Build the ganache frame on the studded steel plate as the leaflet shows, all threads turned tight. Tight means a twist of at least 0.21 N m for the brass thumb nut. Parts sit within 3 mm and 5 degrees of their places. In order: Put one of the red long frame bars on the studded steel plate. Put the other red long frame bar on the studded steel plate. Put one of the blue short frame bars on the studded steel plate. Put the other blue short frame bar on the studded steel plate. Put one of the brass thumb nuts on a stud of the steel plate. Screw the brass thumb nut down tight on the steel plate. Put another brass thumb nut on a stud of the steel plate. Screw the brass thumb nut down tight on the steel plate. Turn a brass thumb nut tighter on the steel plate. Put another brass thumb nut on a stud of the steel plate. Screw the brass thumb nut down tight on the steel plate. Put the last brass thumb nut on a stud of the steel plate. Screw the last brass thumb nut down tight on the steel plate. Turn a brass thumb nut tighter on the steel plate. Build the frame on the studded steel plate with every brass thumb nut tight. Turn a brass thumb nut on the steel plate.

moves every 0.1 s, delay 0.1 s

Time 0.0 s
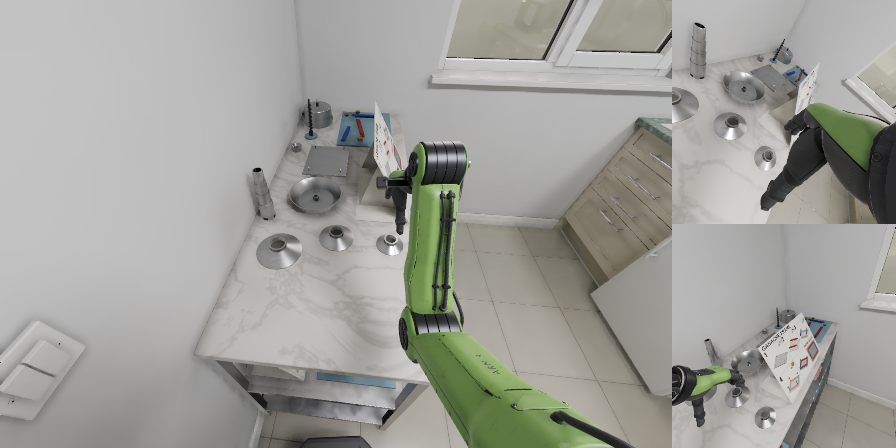C546 R534607363500600500496500600096t515488623i521606624m504606625r487607622e540616296 E498546

hold
E490501
E465502
E432504
E403506
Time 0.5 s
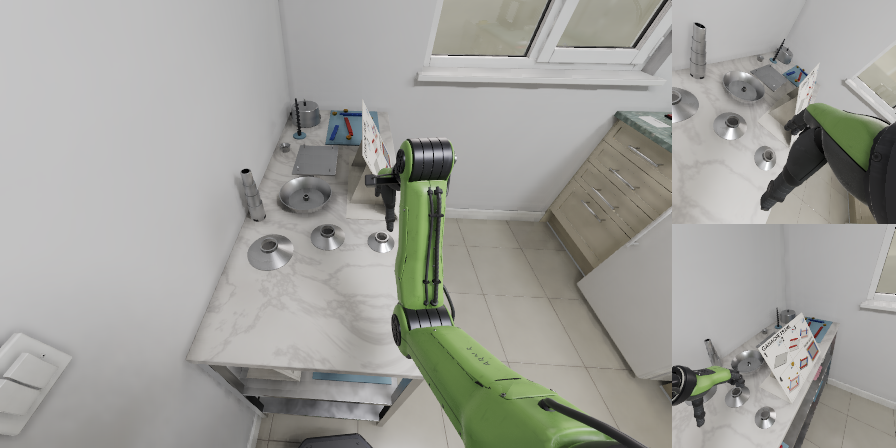C547 R524607365500600500489500599096t515488623i521606624m504606625r487607622e535616299 E494546

E390507
E396506
E422505
hold
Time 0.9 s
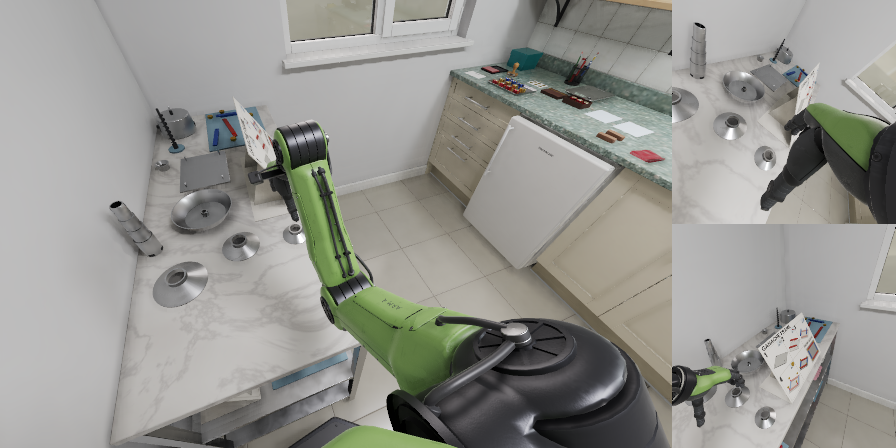C548 R463606363500600500447500585096t515488623i521606624m504606625r487607622e502616307 E468548

hold
hold
hold
hold
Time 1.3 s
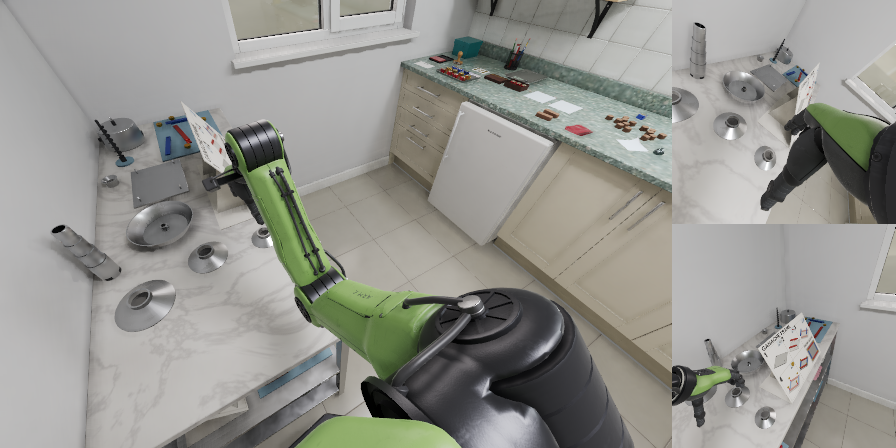C549 R450606358500600500438500579096t515488623i521606624m504606625r487607622e494616307 E462548

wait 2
Rm500499500
Ri498500500m500488501r500494501
Ri496500500m500457488r500467498
Ri495500500m502442464r502438474
Rm502455454r502444453
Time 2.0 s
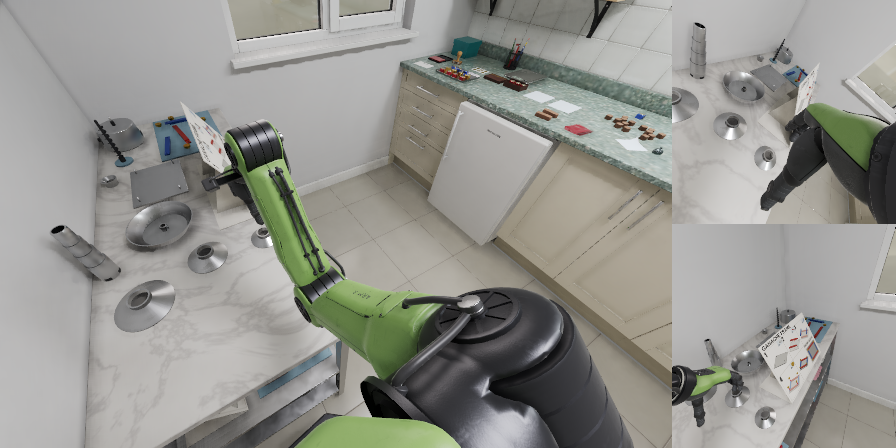C549 R450606358500600500438500579088t515488623i518605624m504577621r487586622e494616307 E462548

Ri498500500m502479464r504469449
Rr502492471
Rm500498493
Rm500499496r500500495
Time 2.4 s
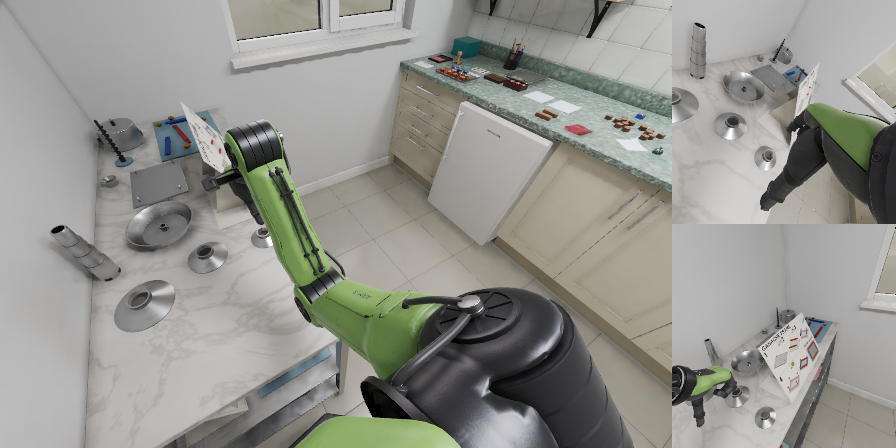C549 R450606358500600500438500579072t515488623i516605624m506544578r490540570e494616307 E462548

R503504500501500501500t500507501i499493501
R508513499504501502500t500512501i499489501
R516524497507502503500t500513501i500488501
R523533495510502504500t500513500i500487500
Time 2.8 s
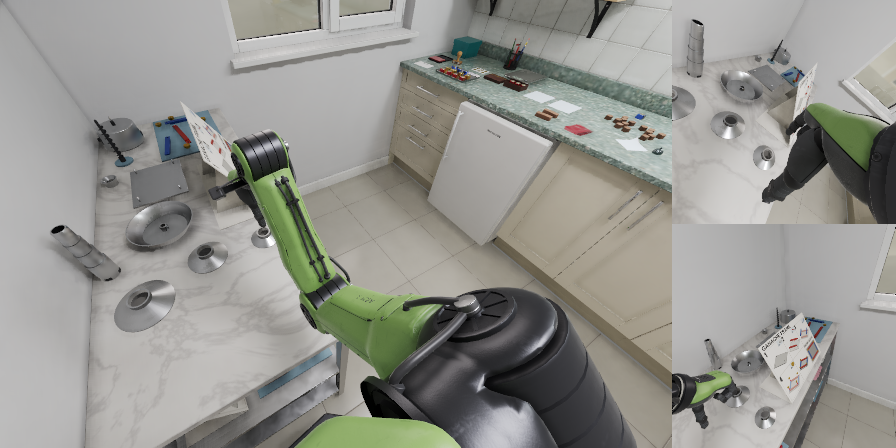C549 R452610358498600504439495579058t515497624i515596625m506543575r490541566e497618305 E462548

R528536491513501504500t500513500i500487500
R529534487515499504500t500513500i500487500
R526531485516497503500t500513500i500487500
R521527486515494501500t500511500i500489500
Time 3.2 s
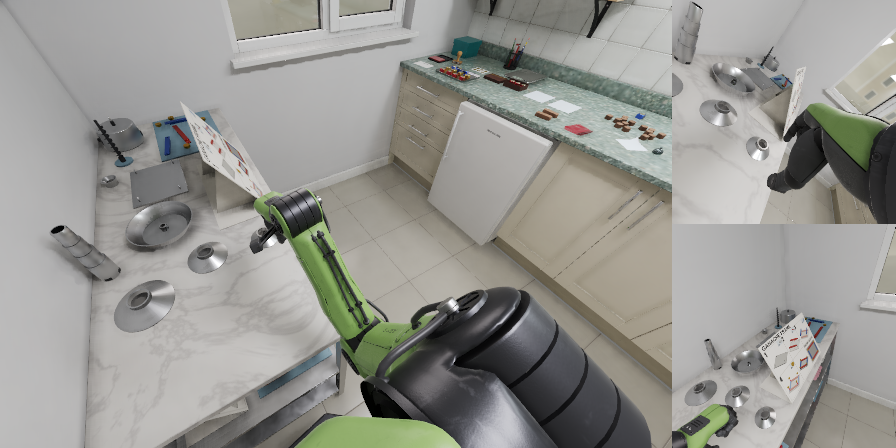C549 R463624354492597524440476577035t515512624i515581625m506543575r490541566e516633290 E462548

R517525486514493500500t500509500i500495500
R514526485513492499500t500501500i500496500
R514527480512492500500t500502500
R515526472510493501500i500496500m500501499
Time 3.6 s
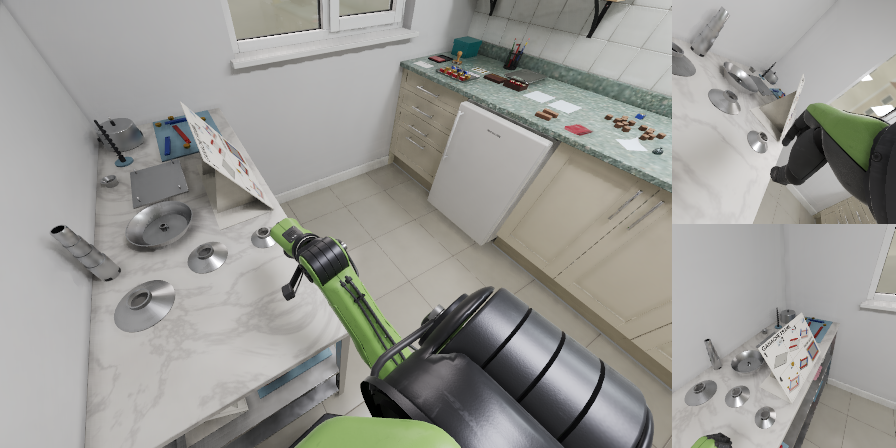C549 R470635349489590543433462563023t515520624i515573625m506543575r490541566e535639272 E462548

R518523465508494502500t501509498i501490498m500500498r500500498
R519520461506495503500t500502500i500498500m500501500r500499500
R519515461505496504500i500502500m500500501r500500501
R517509466504497504500t499497501i499505501
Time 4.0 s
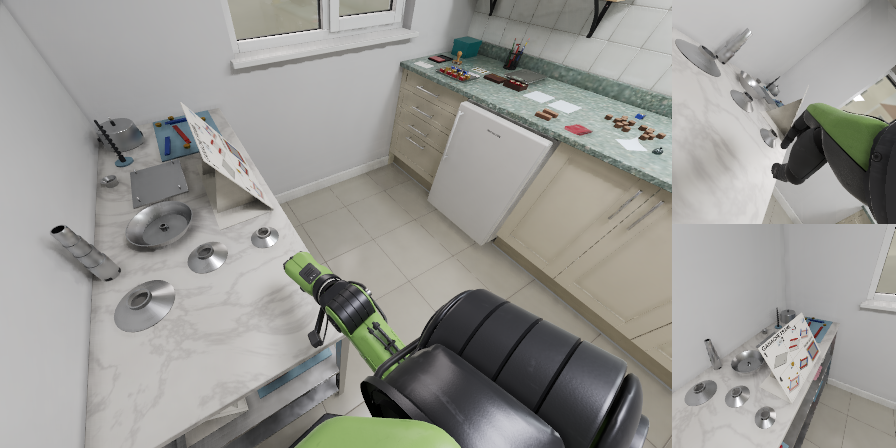C549 R478645334482584551429453552016t516525624i516567625m506543573r490540565e552636251 E462548

R514505473502498503500
R511503481501499502500
R507501488
R503500495
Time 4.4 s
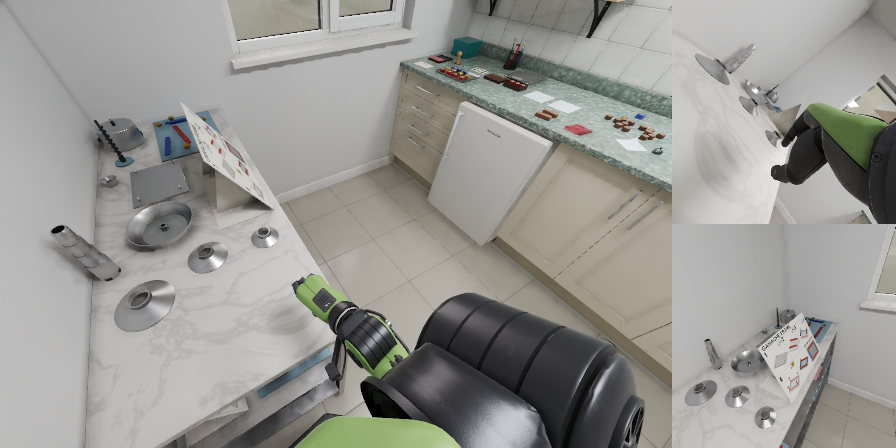C549 R483647323477581554430448549020t515523624i515571625m506543574r490541566e563630236 E462548

R500500499500500500500
hold
hold
B499500498
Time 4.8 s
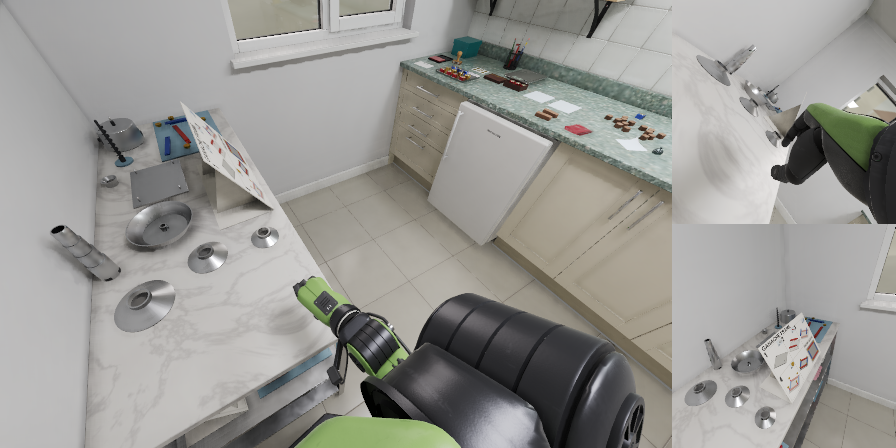C549 R484646323477581554430448549020t515523624i515571625m506543574r490541566e563629234 E462548

B496500489
B492500477
B487500464
B482501452
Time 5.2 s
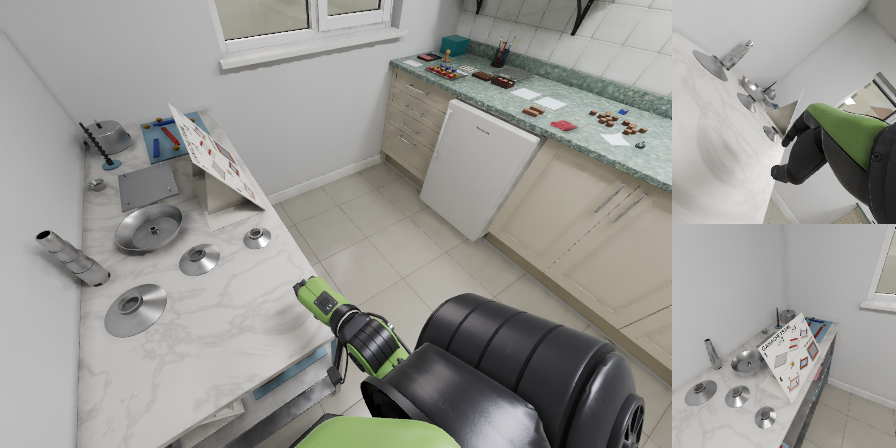C549 R484647322477581554430448549020t515523624i515571625m506543574r490541566e563629235 E462548

B478501441
R501500499 B476501434
B474502429
R500500500 B472502424
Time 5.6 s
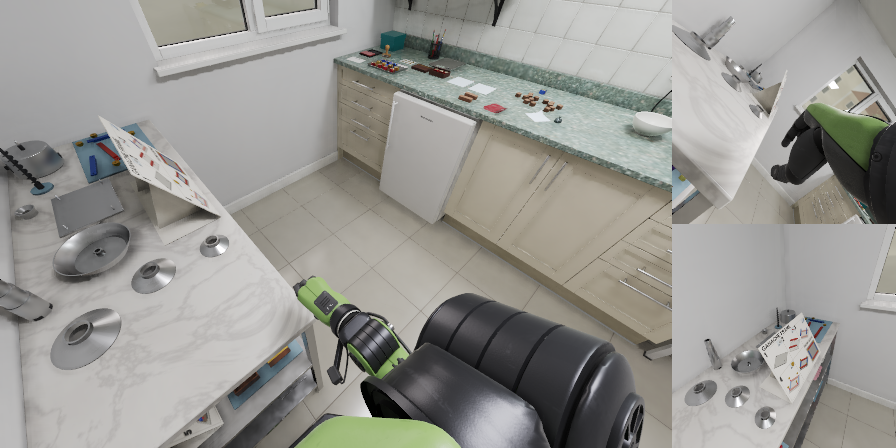C549 R484647323477581554430448549020t515523624i515571625m506543574r490541566e562629237 E462548

B471502424
B472502425
B473502428
B475502433
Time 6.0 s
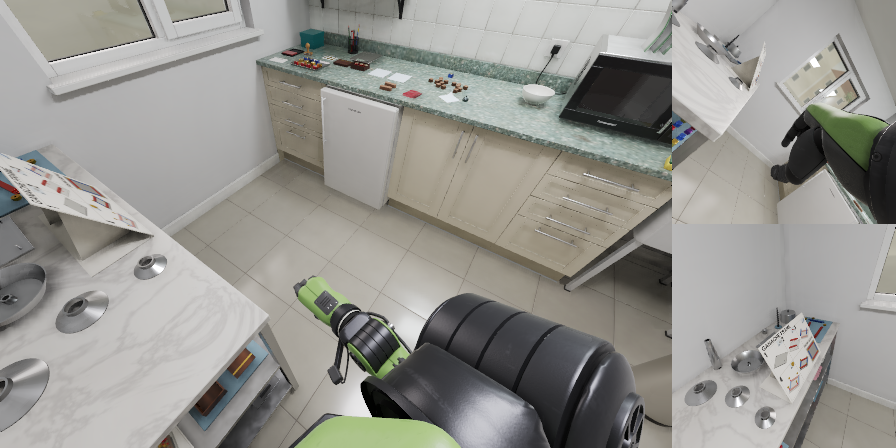C549 R484647323477581554430448549020t515523624i515571625m506543574r490541566e562629238 E462548

B478501441
B481501450
B485501461
B490501472
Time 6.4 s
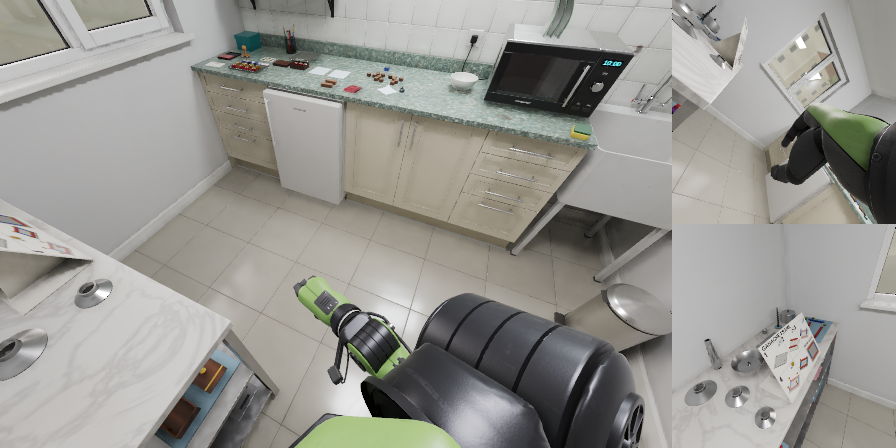C549 R484647323477581554430448549020t515523624i515571625m506543574r490541566e563629237 E462548

B495501486
B499500494
B502500492
B503500484
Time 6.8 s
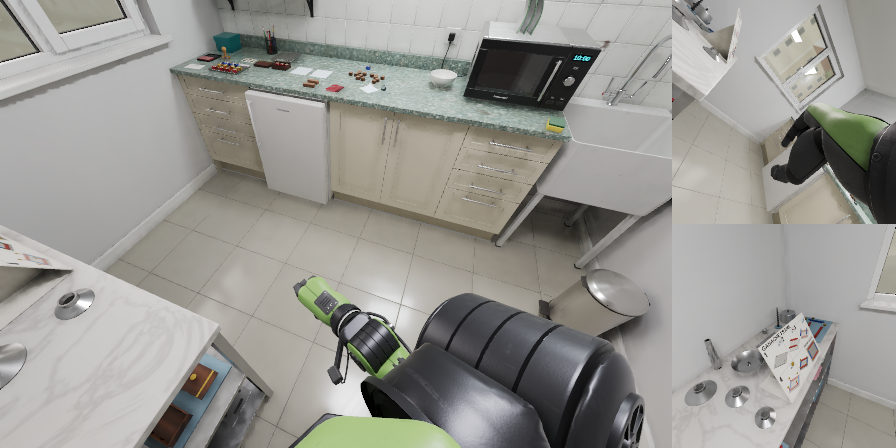C549 R484647323477581554430448549020t515523624i515571625m506543574r490541566e564629235 E462548

B505500474
B507500465
B508500457
B509500450
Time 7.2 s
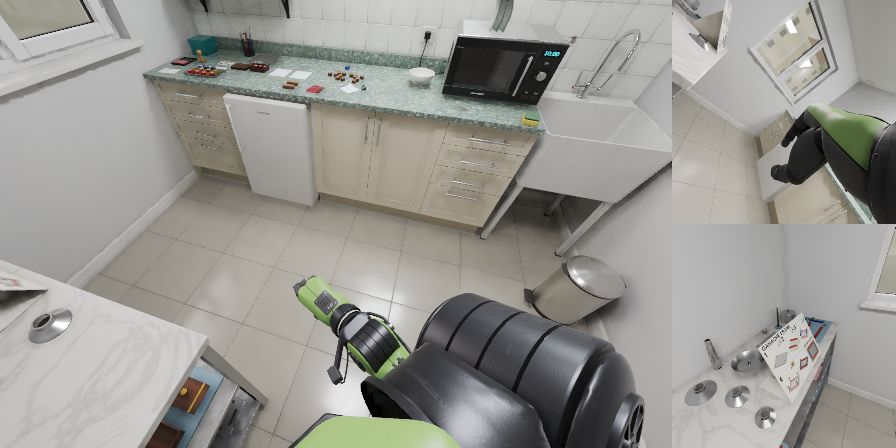C549 R484647323477581554430448549020t515523624i515571625m506543574r490541566e564629235 E462548

B511500443
B513500437
B513500431
B514499426
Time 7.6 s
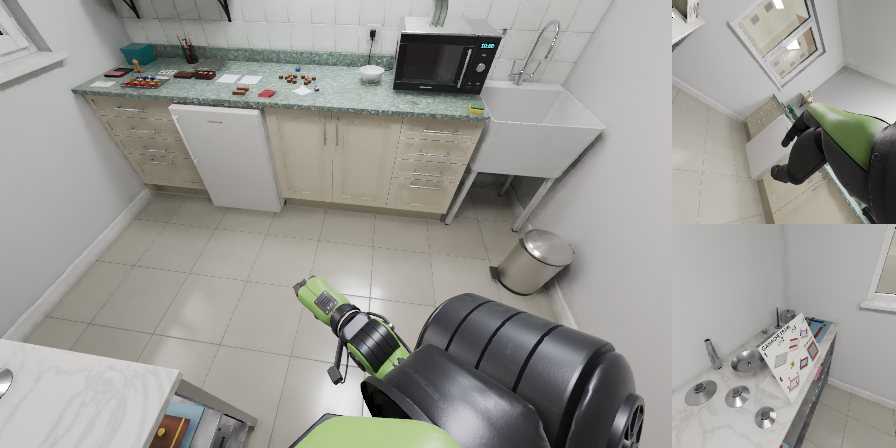C549 R484647323477581554430448549020t515523624i515571625m506543574r490541566e564629236 E462548

B515499422
B516499420
R500500500 B516499417
B516499415
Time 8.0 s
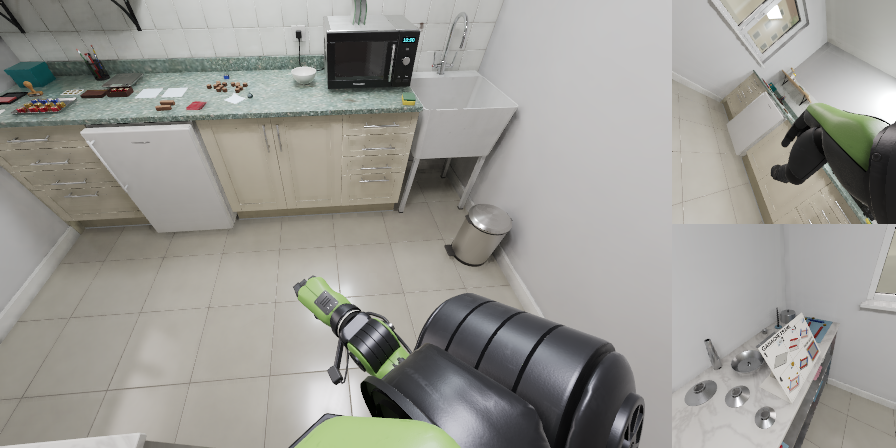C549 R484647323477581554430448549020t515523624i515571625m506543574r490541566e564629236 E462548

B516499415
B516499416
B516499418
B515499421
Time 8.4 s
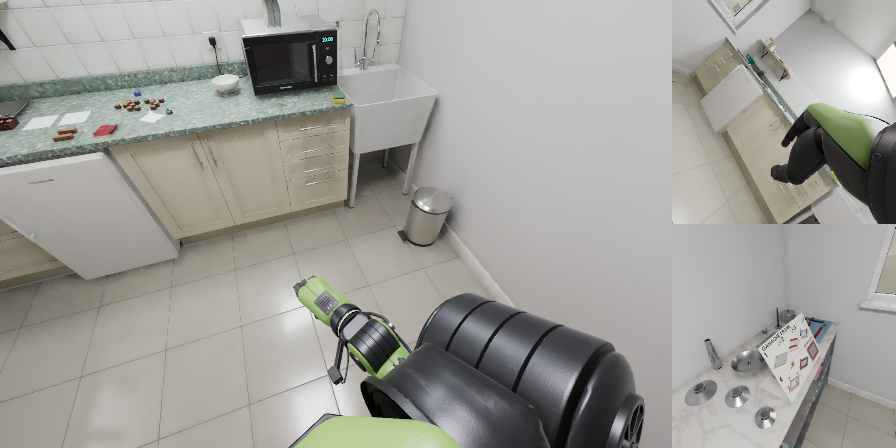C549 R484647323477581553430448549020t515523624i515571625m506543574r490541566e564629236 E462548

B515499425
B514499429
B513499434
B511499441
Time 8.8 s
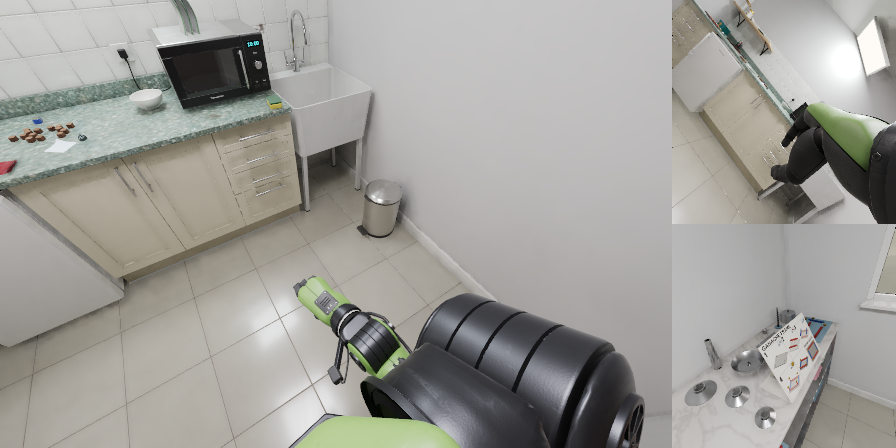C549 R484647323477581553430448549020t515523624i515571625m506543574r490541566e564629236 E462548

B510499449
B509500457
B507500464
B505500472
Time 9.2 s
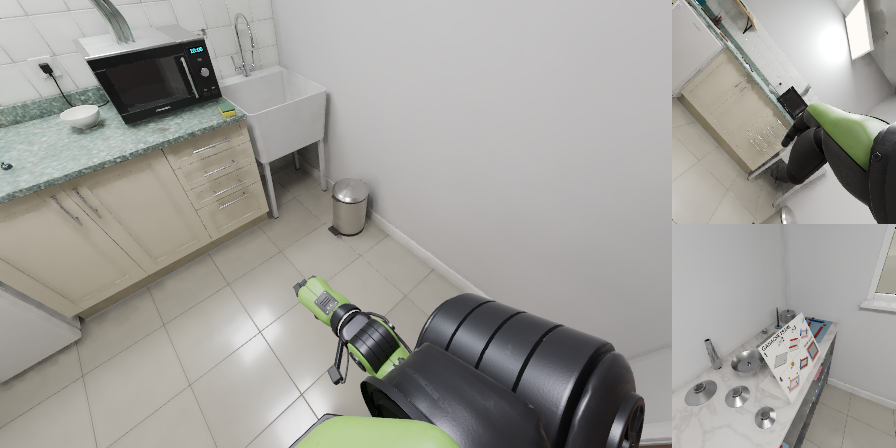C549 R484647323477581553430448549020t515523624i515571625m506543574r490541566e564629235 E462548

B504500481
B502500491
R499500500 B501500498
B503500503
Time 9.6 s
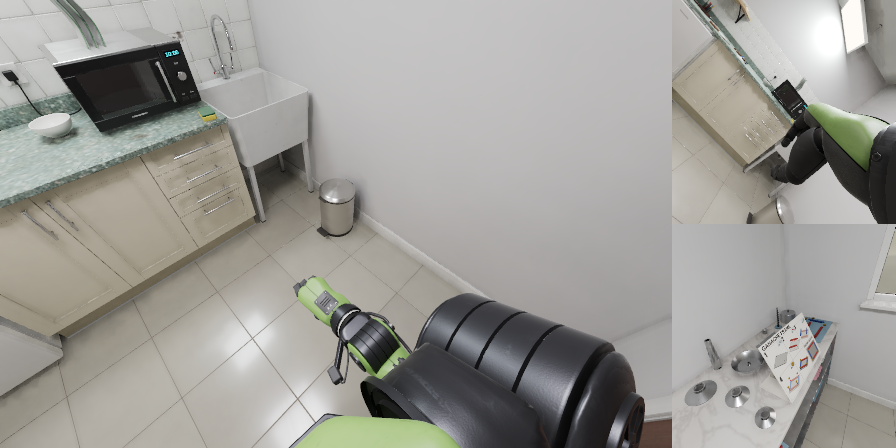C549 R484647323477581553430448549020t515523624i515571625m506543574r490541566e564629235 E462548

B507500505
B510500507
B513500508
B517500510
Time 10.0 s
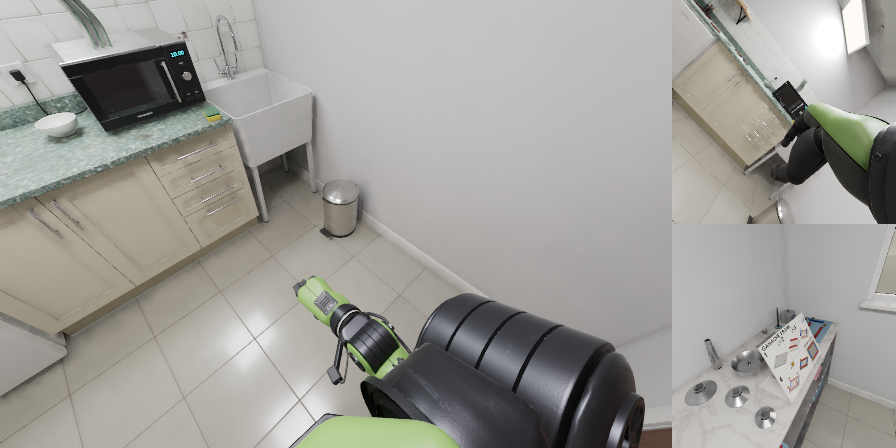C549 R484647323477581554430448549020t515523624i515571625m506543574r490541566e564629234 E462548

B520500512
B523500514
B527500516
B530500518
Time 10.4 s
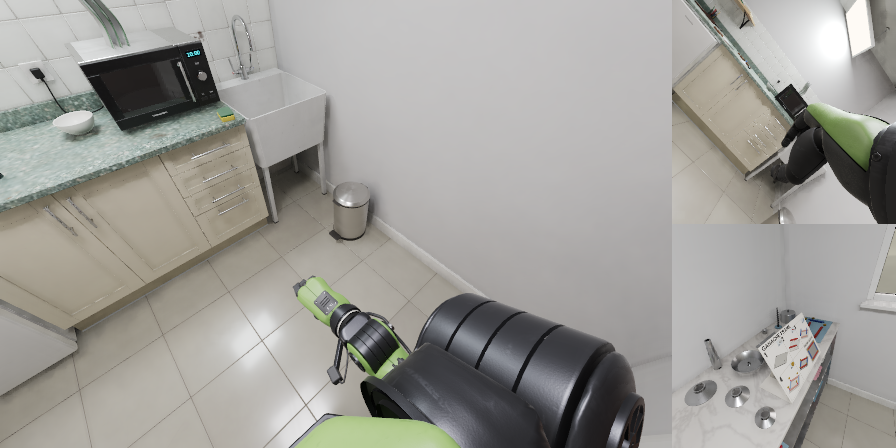C549 R484646323477581554430448549020t515523624i515571625m506543574r490541566e564629233 E462548

B533500520
B536501522
B539501524
B542501524
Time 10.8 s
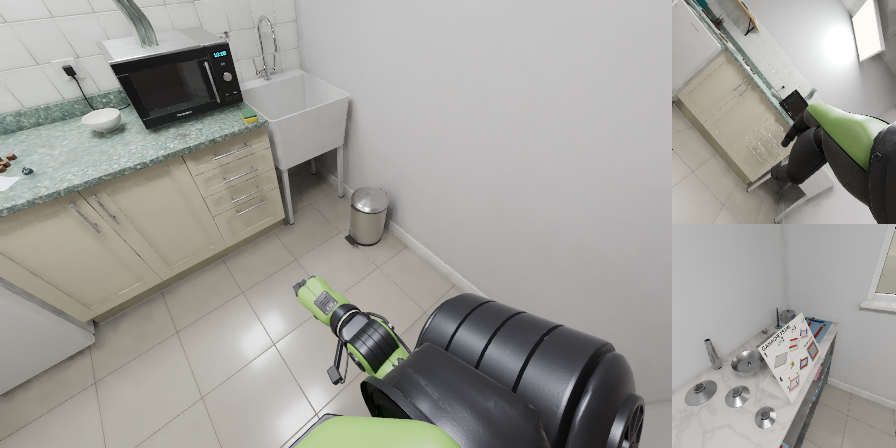C549 R484646323477581554430448549020t515523624i515571625m506543574r490541566e565629232 E462548

B545501525
B547501528
B550501530
B553502532
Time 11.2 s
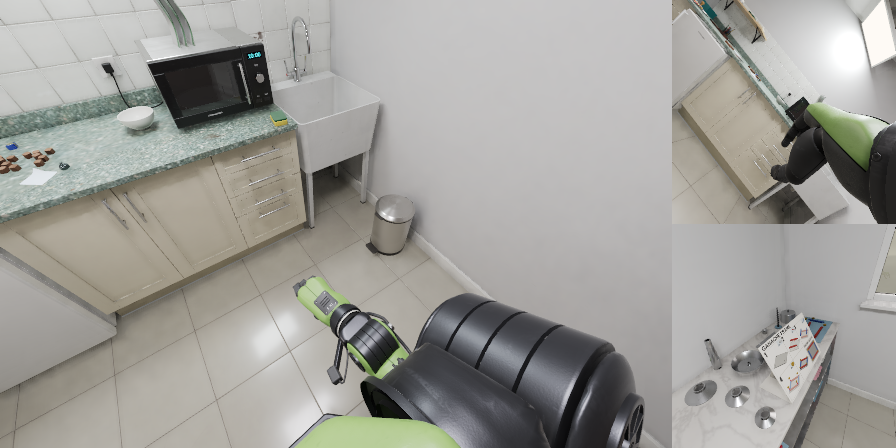C549 R484647323477581554430448549020t515523624i515571625m506543574r490541566e565629232 E462548

B555502534
B557502534
B560502534
B562502536
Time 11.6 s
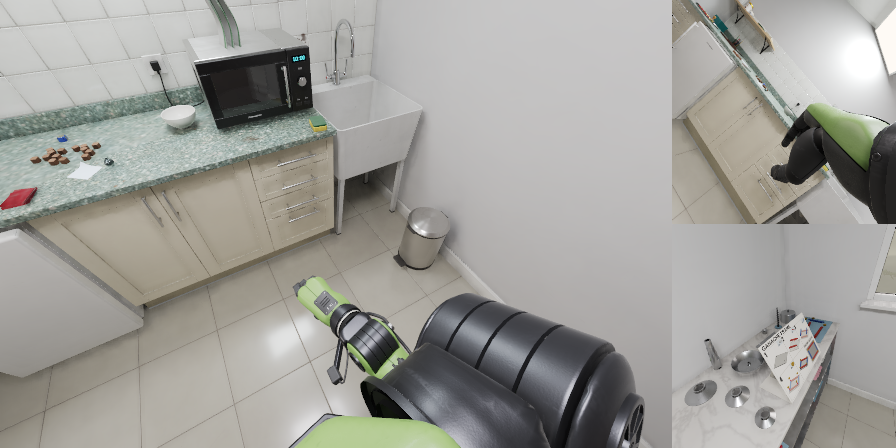C549 R484647323477581554430448549020t515523624i515571625m506543574r490541566e566629231 E462548

B564502538
B566502539
B567503540
B569503541
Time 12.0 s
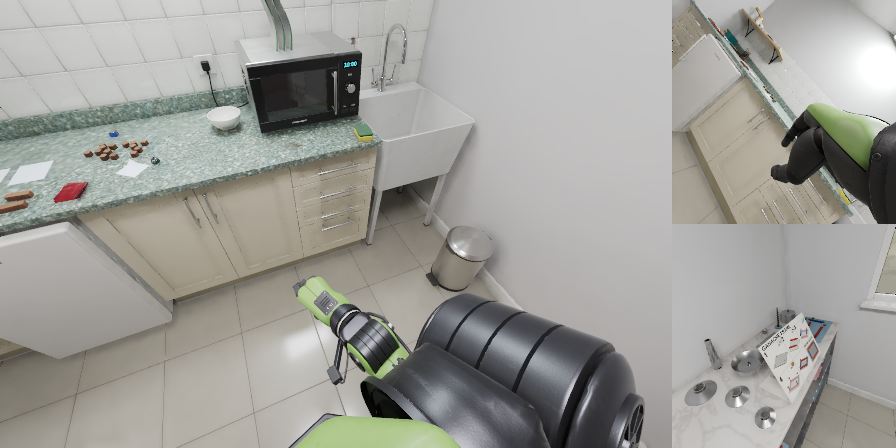C549 R484647323477581554430448549020t515523624i515571625m506543574r490541566e566629231 E462548

B570503541
B572503542
B573503543
B574503543
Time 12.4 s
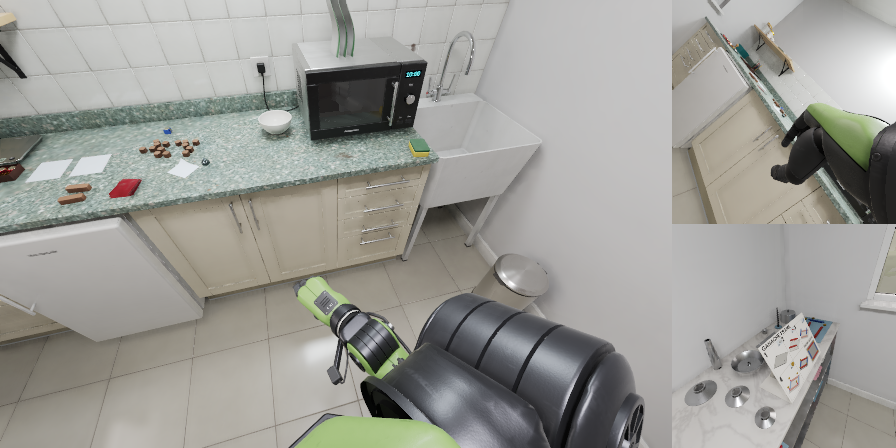C549 R484647323477581554430448549020t515523624i515571625m506543574r490541566e566629230 E462548

B575503544
B575503545
B576504545
B577504545
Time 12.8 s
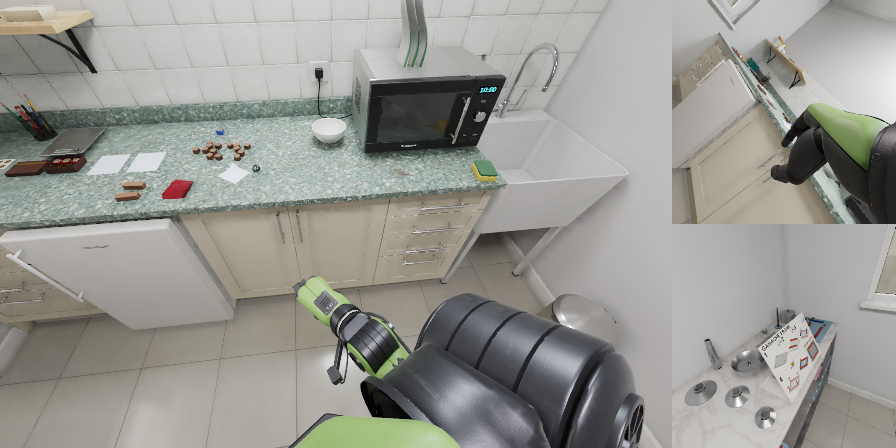C549 R484647323477581554430448549020t515523624i515571625m506543574r490541566e566629230 E462548

B577503544
B577503544
B576504546
B576504546
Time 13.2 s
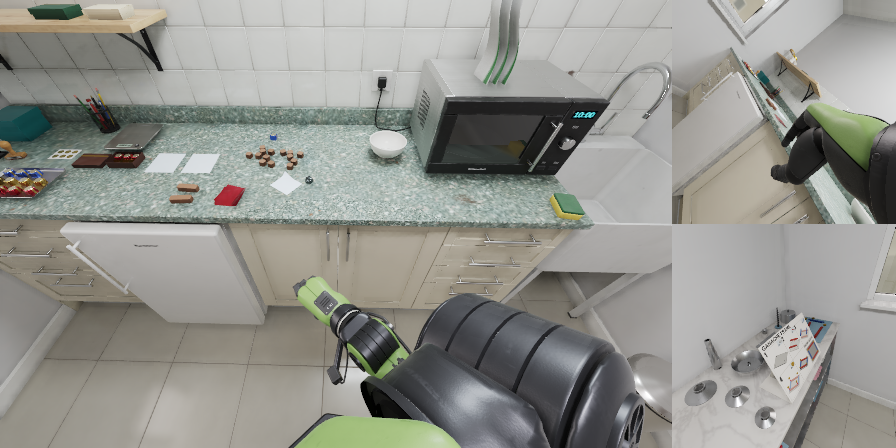C549 R484647323477581554430448549020t515523624i515571625m506543574r490541566e566629230 E462548

B576504543
B576503543
B575503543
B575503544
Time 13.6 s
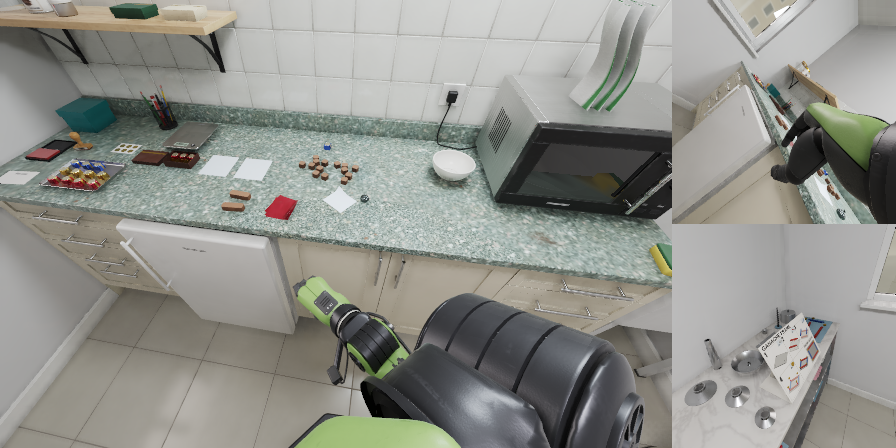C549 R484647323477581554430448549020t515523624i515571625m506543574r490541566e566629230 E462548

B574504544
B572503543
B571503540
B569503540
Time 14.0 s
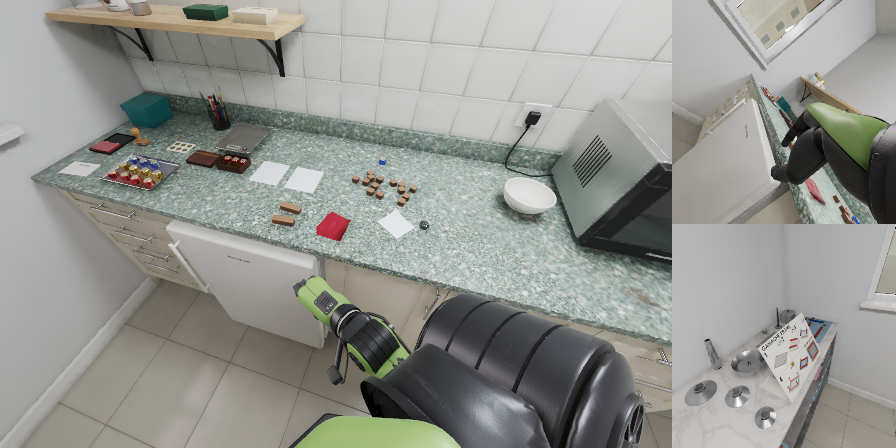C549 R484647323477581553430448549020t515523624i515571625m506543574r490541566e566629230 E462548

B568503540
B567503538
B565503537
B562503536
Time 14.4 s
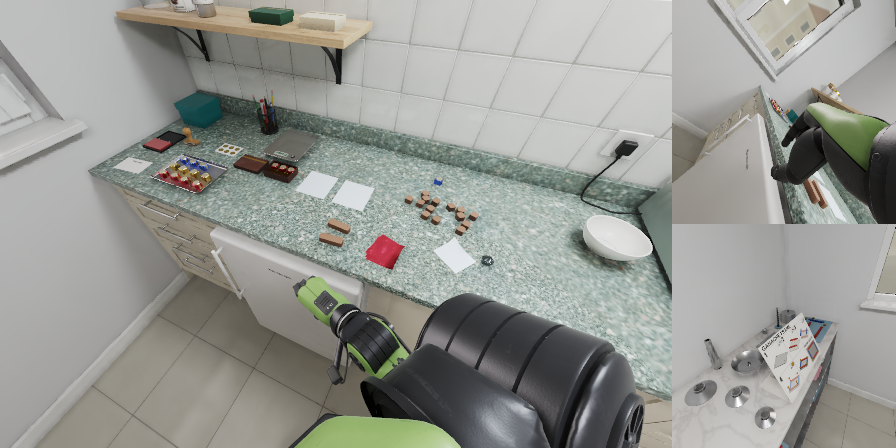C549 R484647323477581554430448549020t515523624i515571625m506543574r490541566e566629231 E462548

B561502534
B559502531
B556502531
B554502530
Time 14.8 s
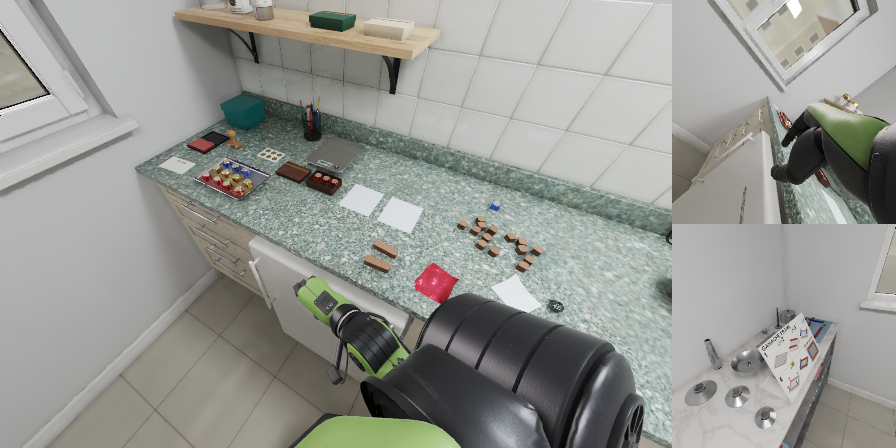C549 R484647323477581554430448549020t515523624i515571625m506543574r490541566e566629231 E462548

B552502528
B549501526
B546501524
B543501523
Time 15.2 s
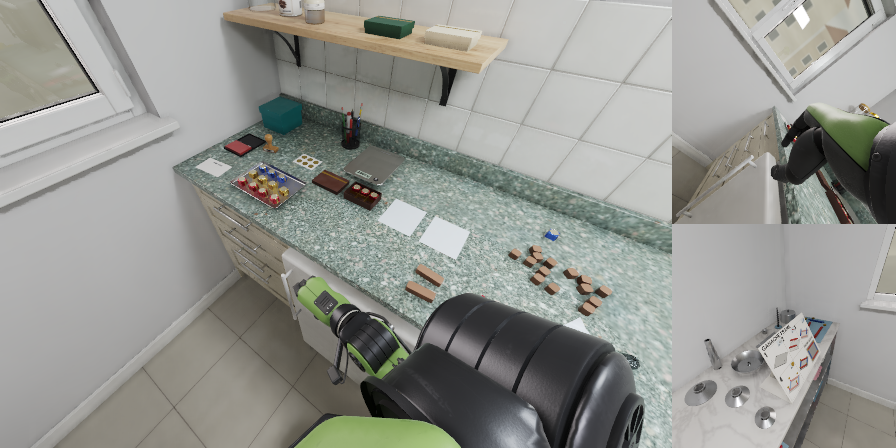C549 R484647323477581553430448549020t515523624i515571625m506543574r490541566e565629232 E462548

B540501522
B538501520
B535501519
B531500516
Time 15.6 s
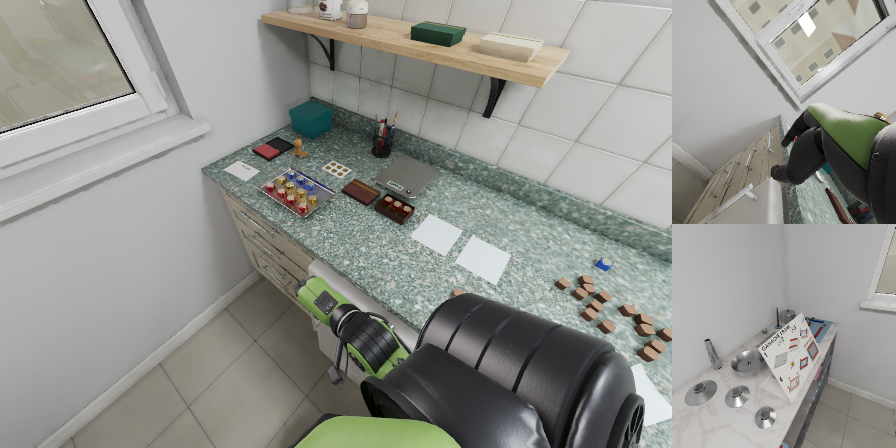C549 R484647323477581554430448549020t515523624i515571625m506543574r490541566e565629232 E462548

B528500514
B525500513
B522500512
B519500510
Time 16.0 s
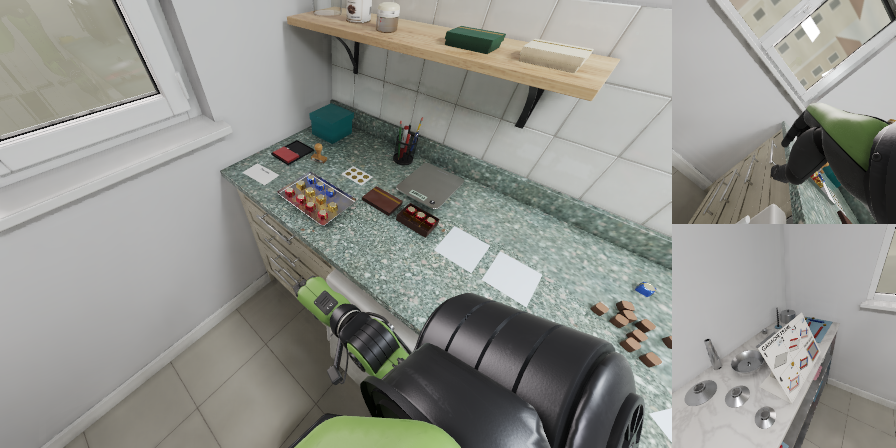C549 R484647323477581554430448549020t515523624i515571625m506543574r490541566e564629233 E462548

B515500509
B512500508
B508500507
B505500505
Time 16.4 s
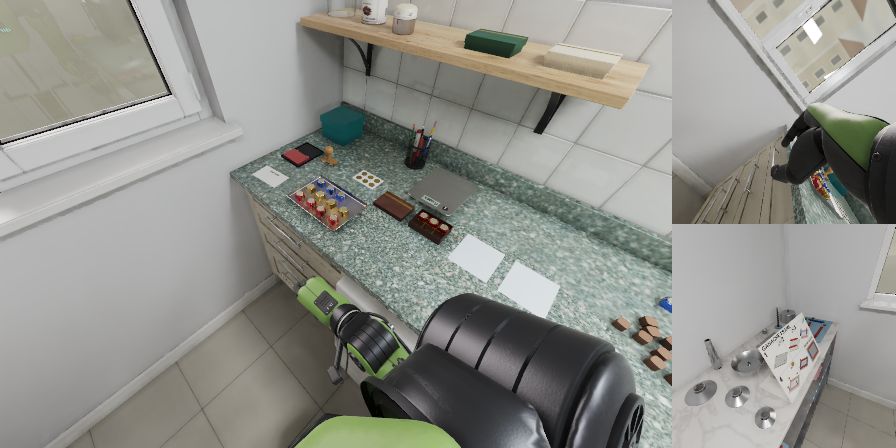C549 R484647323477581554430448549020t515523624i515571625m506543574r490541566e564629234 E462548

hold
B504500506
B509500511
B515500517
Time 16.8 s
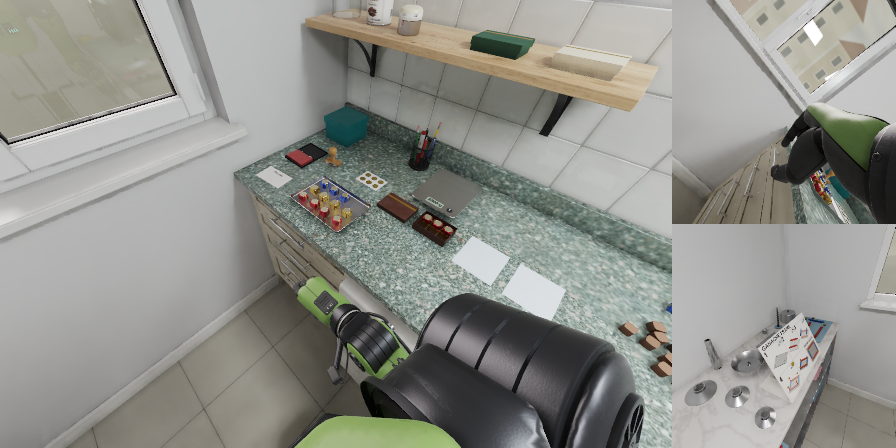C549 R483646323477581554430448549020t515523624i515571625m506543574r490541566e563629234 E462548

B520500522
B526501528
B532501534
B537501539
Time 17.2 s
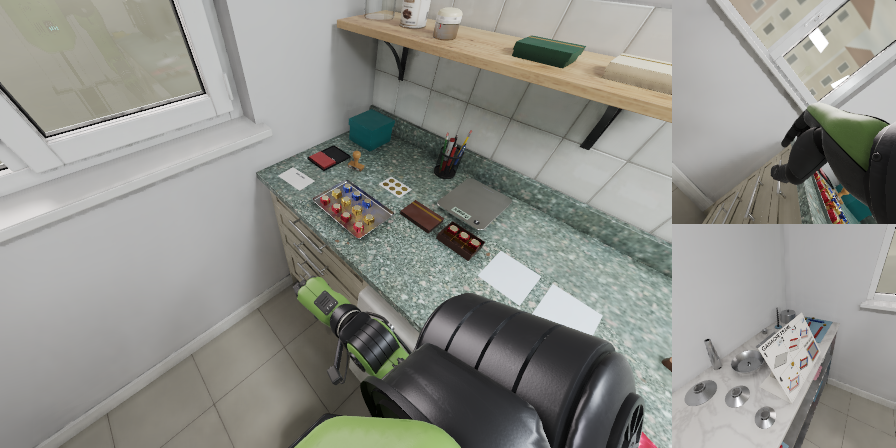C549 R484646323477581554430448549020t515523624i515571625m506543574r490541566e564629233 E462548

B542502545
B546502552
B551502556
B555503560
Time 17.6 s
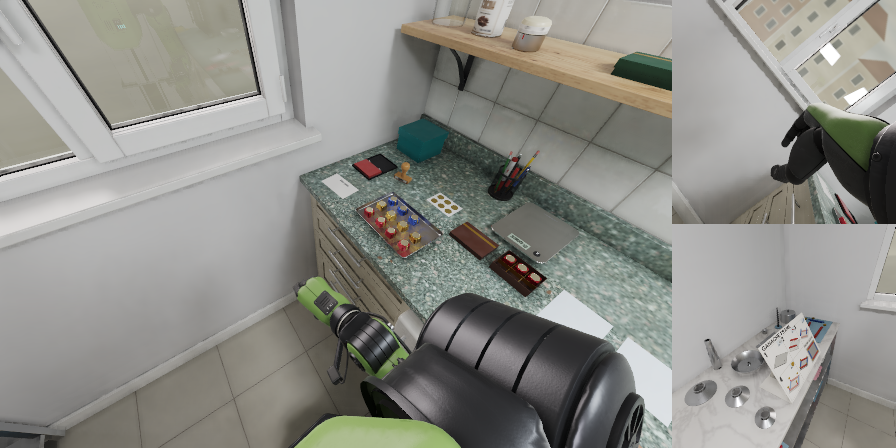C549 R484647323477581554430448549020t515523624i515571625m506543574r490541566e565629231 E462548

B559503566
B562504569
B566504573
B568505576
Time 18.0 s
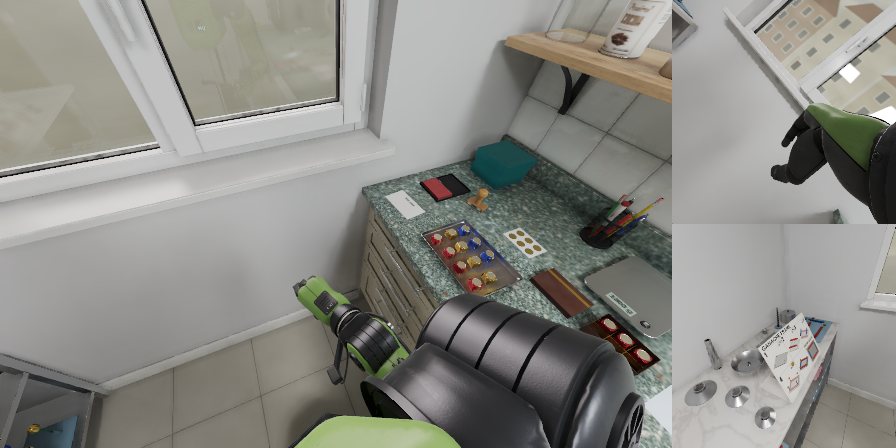C549 R483647323477581554430448549020t515523624i515571625m506543574r490541566e566629230 E462548

B570505578
B572505579
B573506580
B573506582
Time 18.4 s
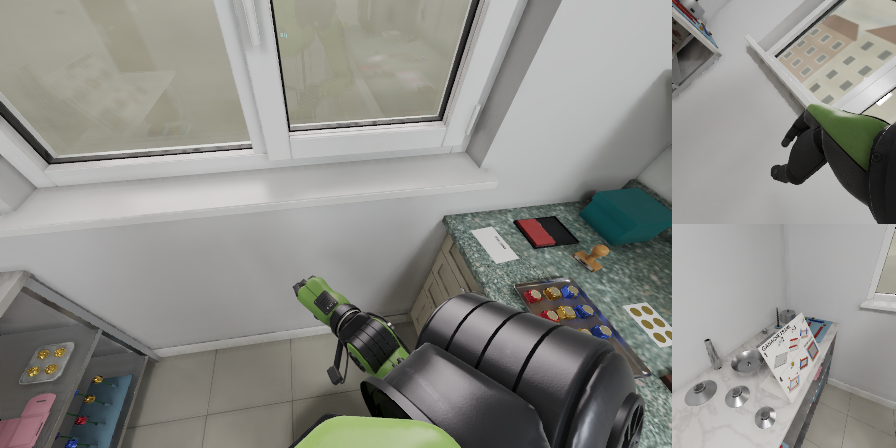C549 R484647323477581554430448549020t515523624i515571625m506543574r490541566e566629229 E462548

B574506581
B574506580
B573506580
B571506578
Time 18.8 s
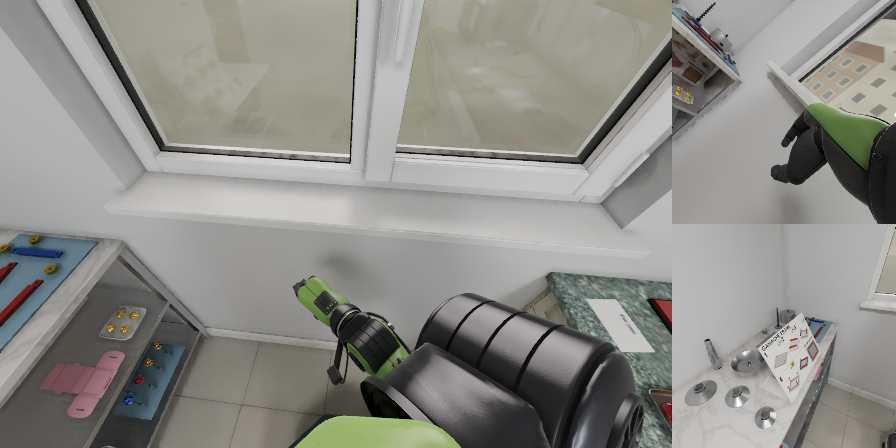C549 R484647323477581553430448549020t515523624i515571625m506543574r490541566e566629229 E462548

B570506577
B568505574
B566505571
B563505568
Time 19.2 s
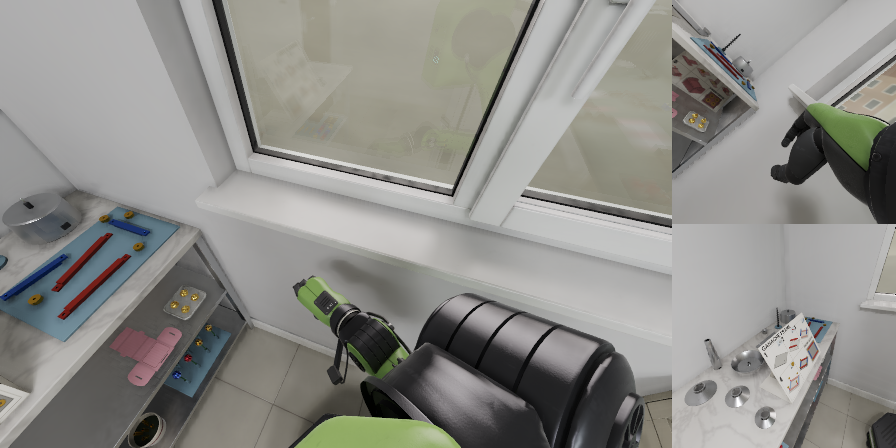C549 R484647323477581553430448549020t515523624i515571625m506543574r490541566e566629230 E462548

B559504564
B555504559
B551504555
B547503549
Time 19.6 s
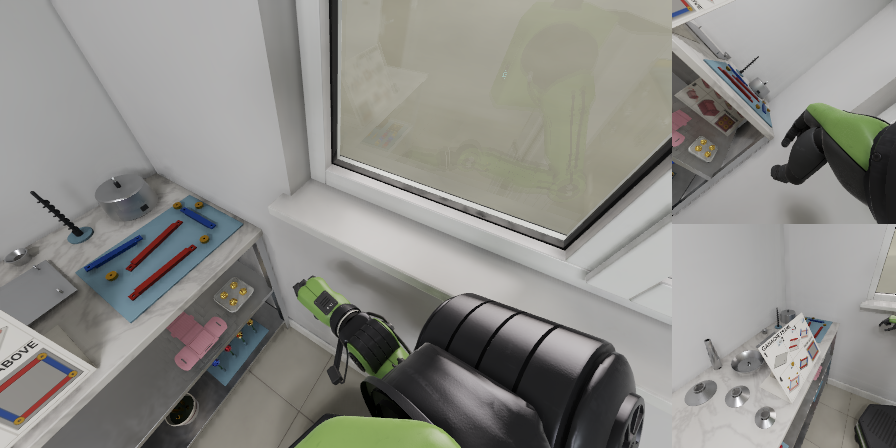C549 R484647323477581553430448549020t515523624i515571625m506543574r490541566e566629231 E462548

B542502541
B537502537
B532502532
B526501525
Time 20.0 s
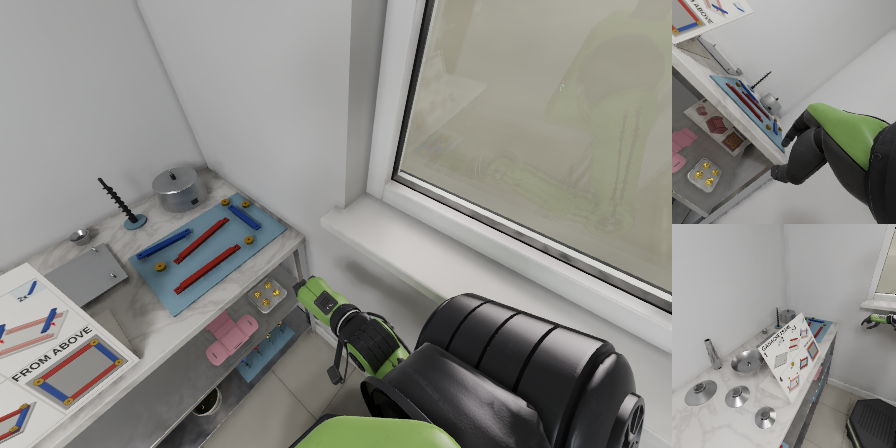C549 R484647323477581553430448549020t515523624i515571625m506543574r490541566e565629232 E462548

B520501517
B515501513
B509501508
B504501502
